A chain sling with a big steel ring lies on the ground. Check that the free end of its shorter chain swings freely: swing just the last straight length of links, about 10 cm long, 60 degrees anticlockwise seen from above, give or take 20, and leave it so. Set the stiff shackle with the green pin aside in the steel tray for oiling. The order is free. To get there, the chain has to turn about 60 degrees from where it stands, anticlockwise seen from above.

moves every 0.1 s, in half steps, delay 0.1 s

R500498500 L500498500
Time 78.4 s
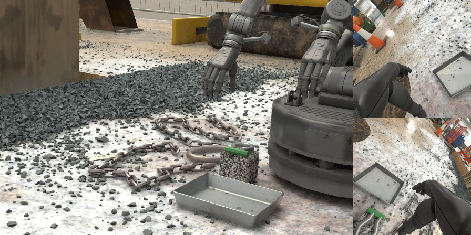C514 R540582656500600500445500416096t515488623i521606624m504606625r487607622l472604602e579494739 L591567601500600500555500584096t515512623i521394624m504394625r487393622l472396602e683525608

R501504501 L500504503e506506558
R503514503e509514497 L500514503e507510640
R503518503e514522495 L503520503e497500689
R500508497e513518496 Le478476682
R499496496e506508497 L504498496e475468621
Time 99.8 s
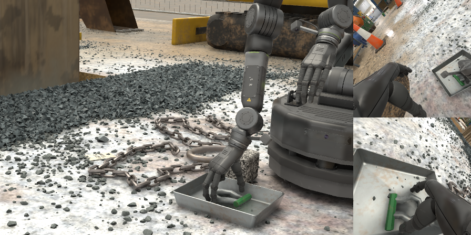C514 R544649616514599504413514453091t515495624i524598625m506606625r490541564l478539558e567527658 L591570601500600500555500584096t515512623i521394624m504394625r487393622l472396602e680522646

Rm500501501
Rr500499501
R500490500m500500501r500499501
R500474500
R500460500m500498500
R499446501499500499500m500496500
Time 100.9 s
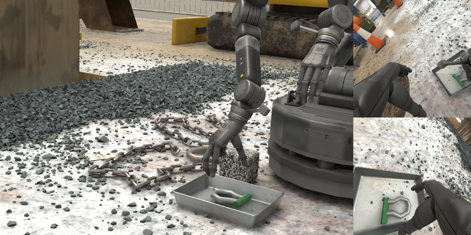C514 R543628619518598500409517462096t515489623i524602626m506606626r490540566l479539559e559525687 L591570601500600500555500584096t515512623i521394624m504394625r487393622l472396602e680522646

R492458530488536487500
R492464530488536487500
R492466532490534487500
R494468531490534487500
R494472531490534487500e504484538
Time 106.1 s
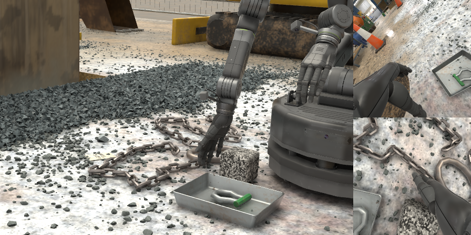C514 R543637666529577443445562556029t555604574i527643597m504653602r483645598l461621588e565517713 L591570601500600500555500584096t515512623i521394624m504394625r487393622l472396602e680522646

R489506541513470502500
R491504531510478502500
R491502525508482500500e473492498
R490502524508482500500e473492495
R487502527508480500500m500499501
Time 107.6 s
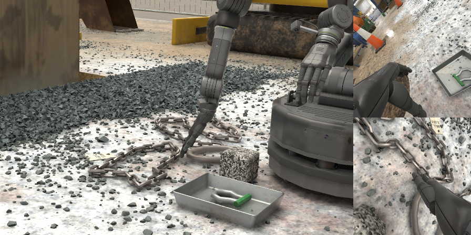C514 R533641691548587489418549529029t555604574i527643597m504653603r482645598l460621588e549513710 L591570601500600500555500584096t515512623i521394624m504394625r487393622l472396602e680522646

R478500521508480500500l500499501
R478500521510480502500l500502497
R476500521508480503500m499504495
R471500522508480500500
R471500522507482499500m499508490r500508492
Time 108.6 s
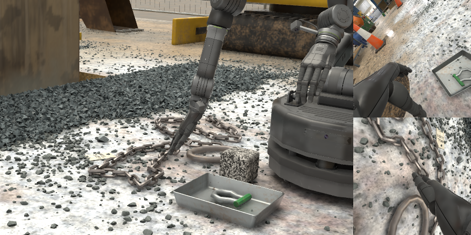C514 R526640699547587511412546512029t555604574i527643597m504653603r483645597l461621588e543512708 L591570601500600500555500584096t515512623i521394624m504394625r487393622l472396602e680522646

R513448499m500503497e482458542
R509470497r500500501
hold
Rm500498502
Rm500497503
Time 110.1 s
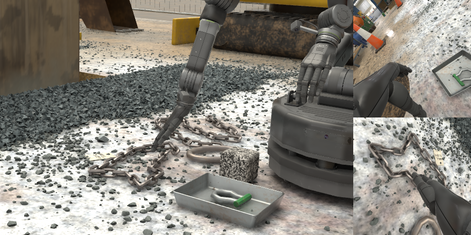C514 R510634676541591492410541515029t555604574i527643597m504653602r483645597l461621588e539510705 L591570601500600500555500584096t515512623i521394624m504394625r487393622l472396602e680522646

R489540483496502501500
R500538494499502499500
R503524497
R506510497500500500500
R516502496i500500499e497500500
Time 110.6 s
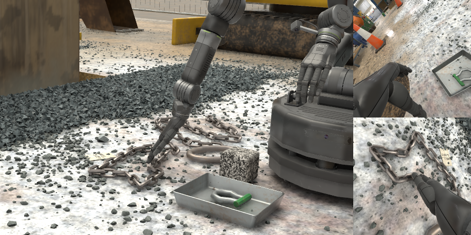C514 R508643673541591488411542515029t555604574i527644596m504653602r483645597l461621588e541518689 L591570601500600500555500584096t515512623i521394624m504394625r487393622l472396602e680522646

R528496492499498496500e494494517
R540494489499500493500i500499502e497492528
R544492488499500493500i501499502m500499502r500498502
R543492489499500493500i501498502r500497503
R530480493m500498503r500496504
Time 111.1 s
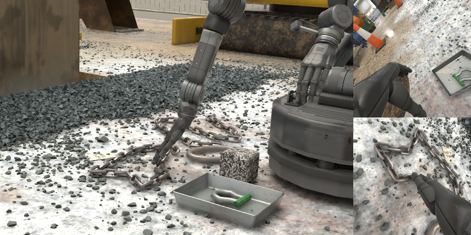C514 R515642671543590488411544514029t555604574i527643597m504654601r482647595l461621588e541517693 L591570601500600500555500584096t515512623i521394624m504394625r487393622l472396602e680522646

R513462496499500499500i500499501m500499501r500496504
R501444499499500501500i500503497
R501432499500500503500r500500501
R510418496r500501499l500499501
R520408492499500499500l499502497
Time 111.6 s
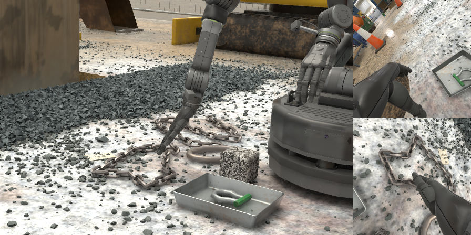C514 R517631670542590488411543514029t555604574i527643598m504653602r482644598l461621588e539510705 L591570601500600500555500584096t515512623i521394624m504394625r487393622l472396602e680522646

R526402489499500496500i500502497e465432556
R528402489e462432545
R527416491
R523432492500500497500i500501498
R514456495i500502497
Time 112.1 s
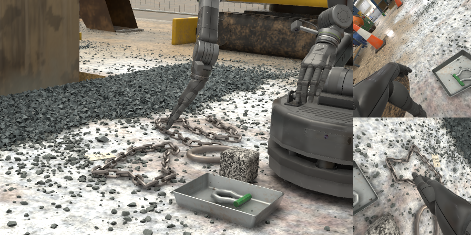C514 R523608667543590488412544514028t555604574i527642599m504653602r482644597l460621588e532495719 L591570601500600500555500584096t515512623i521394624m504394625r487393622l472396602e680522646

hold
R501496501499500499500
R500498500
hold
hold
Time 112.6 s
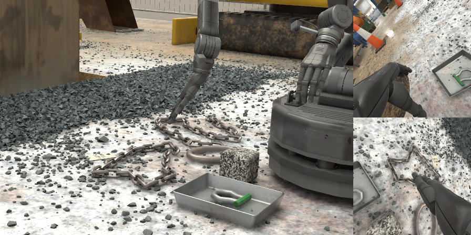C514 R524604667544589488412546514028t555604574i526641600m504653602r482644597l460621588e530491721 L591570601500600500555500584096t515512623i521394624m504394625r487393622l472396602e680522646

hold
hold
hold
hold
hold
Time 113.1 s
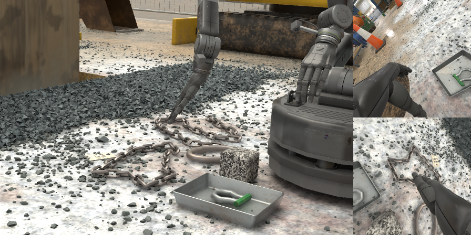C514 R524605667544589488412546514028t555604574i526641600m504653602r482644597l460621588e530491721 L591570601500600500555500584096t515512623i521394624m504394625r487393622l472396602e680522646

hold
hold
hold
hold
hold
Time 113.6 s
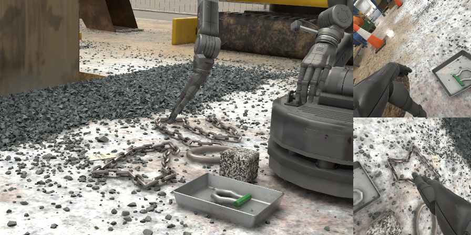C514 R524605667544589488412546514028t555604574i526641600m504653602r482644597l460621588e530491721 L591570601500600500555500584096t515512623i521394624m504394625r487393622l472396602e680522646

done
